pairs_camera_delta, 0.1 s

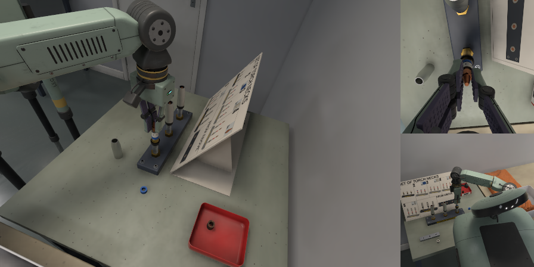R -122 -23 524, -14 69 71, 89 40 -21, 11. Base. Camera 526, 14 -69 -71

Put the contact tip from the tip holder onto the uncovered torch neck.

position x=+0 y=+1 z=+1 rotation rx=+0.1 ry=-0.3 rz=-0.4 grip=+15 | base forward=+0 left=+0 turn_left=+0.0
